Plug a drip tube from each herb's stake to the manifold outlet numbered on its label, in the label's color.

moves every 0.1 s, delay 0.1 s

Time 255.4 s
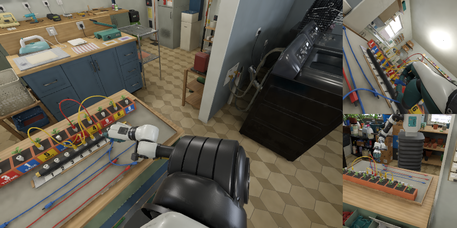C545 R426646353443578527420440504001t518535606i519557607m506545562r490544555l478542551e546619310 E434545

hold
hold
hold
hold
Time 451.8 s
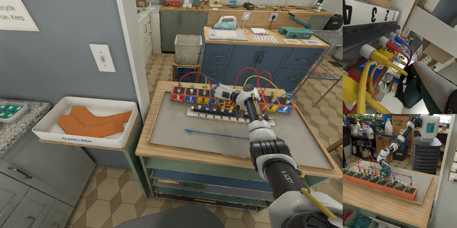C546 R569628429508520598400504508000t516538605i519555607m507544565r490540558l479540552e573601305 E487545

R500508497m500501498r500501499l500501499
R500505497
R500502497
Rr499501499l500501500
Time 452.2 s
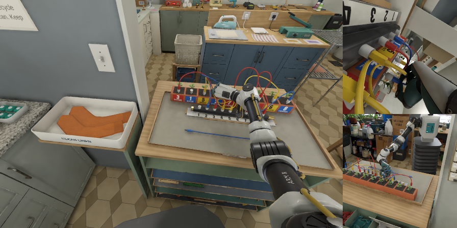C546 R569628429508521597400504508000t517538605i519555608m507545563r490541557l478541551e573602303 E487545

R499502497
hold
hold
R500500497t502512493i503487492m500500501r500501500
R500498497t501504497i501496496m500499505r500498502l500499501
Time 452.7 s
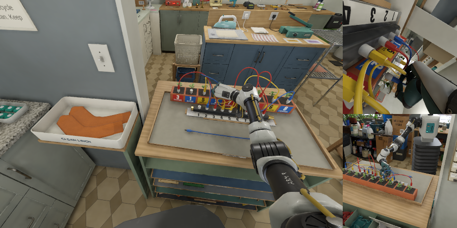C546 R568628428509521597400504508000t517538605i519555608m507545562r490542556l478542551e573602303 E487545

Rt500494500i499507499m500498508r500499505l501499505
R500497496t500491502i499510500m499499506r500498509l501498505
R499496491t500490503i499510500m499500504l500499504
R498495485t500494502i499508501m500500502
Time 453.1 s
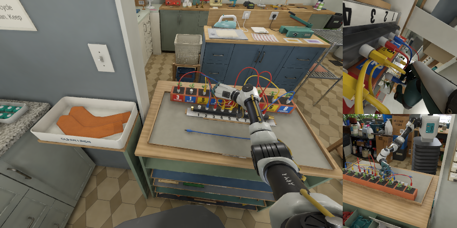C546 R569627427509522597400505508006t517532606i518562607m506543570r490540563l479540556e573603301 E487545

R497494479t500498500m500500502r500500502l500500502
R495493474m500500503
R494493470t500501499
R494493468i500499500l500500501
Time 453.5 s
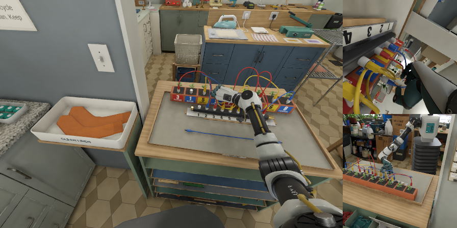C546 R567626418509522597400505508012t517528607i517568608m506543573r490540566l478540558e579609292 E487545

R494494467i500498500
R494494468i500497500
R494494468
R495496469499500500500
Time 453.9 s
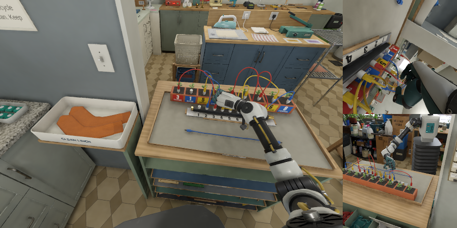C546 R565624404509522597400505508011t517529606i517566608m506543574r490540566l478540558e588612278 E487545

R505507475492502502500l501499501
R515518481485505504500
R520522484482507505500
R519520484483508504500
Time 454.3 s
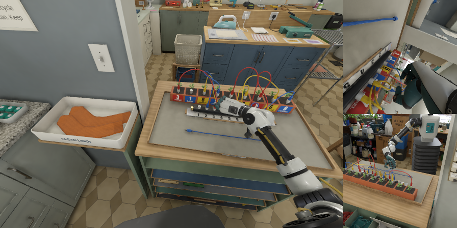C546 R569630394512537592401502512010t517529606i517566608m506543574r490540566l479539559e596610269 E487545

R514512484484508504500
R509504483485507504500
R506499482486507504500
R505498482487508503500
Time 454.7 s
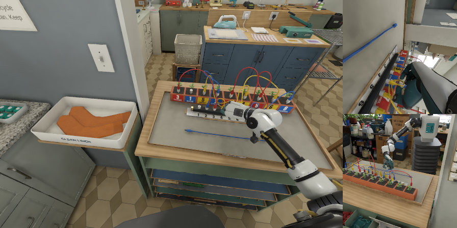C546 R575635388518556581402500522010t517529606i517566608m506543574r490540566l479539559e601606266 E487545

R505498482488509502500
R506498482488510502500
R508498482488511502500
R510498483489512501500
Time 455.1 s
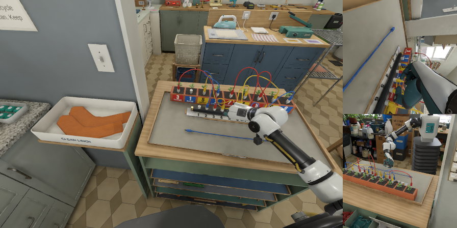C546 R579636378527572564407502536010t517529606i517566608m506543574r490540566l479539559e606600263 E487545

R513499483489513500500
R515499482489515499500
R517498483490516498500
R520498483491517497500
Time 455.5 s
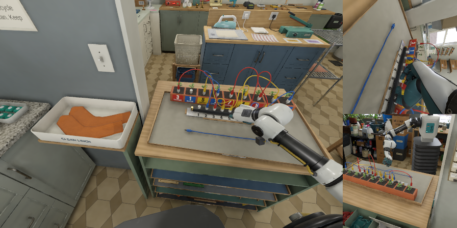C546 R586636370538581544416510554010t517529606i517566608m506543574r490540566l479539559e612592262 E487545

R522498485493518496500
R525499486494519495500
R530499486495521495500
R536499486496524494500
